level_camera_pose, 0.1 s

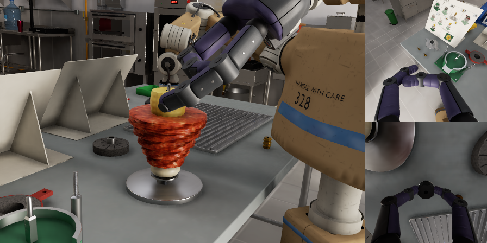R -28 363 1046, 0 100 0, -71 0 71, 28, tips 0 -23 145, 0 22 146. L -11 65 323, -72 66 -21, -28 0 96, 0, tips 0 -29 105, 0 -25 146. Base. Camera 1267, 2 27 96, 100 -6 0
R493591512500600500429500571028t500500500i500500500 L497516331428566479472500596000t500500500i500500500 B500500500

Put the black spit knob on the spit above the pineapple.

R493579510500600500428500570014t500527487i500461479 L497516331428566479472499596000t500500499i500501500
